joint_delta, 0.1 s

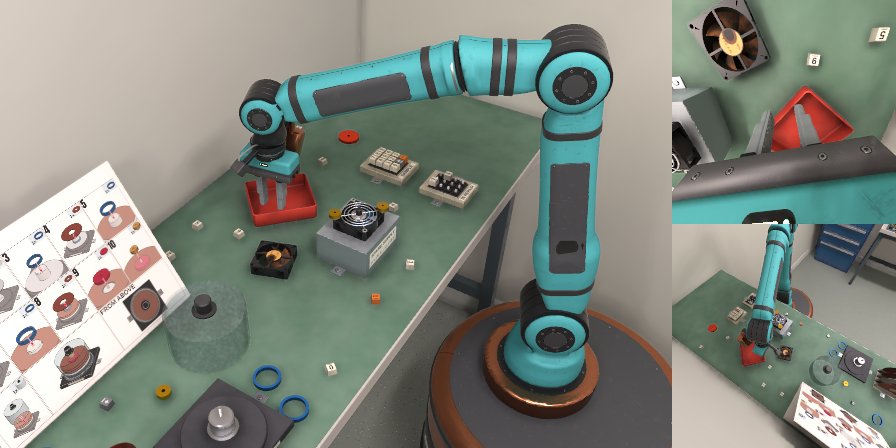R joints -32 3 105 0 72 104, 582 325 880, 0 0 -100, 95 32 0, 30. Base. Camera -305 1113 1817, 51 -57 -65, -75 -67 -1

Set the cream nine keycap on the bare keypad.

R481546463500492634500 B500500500
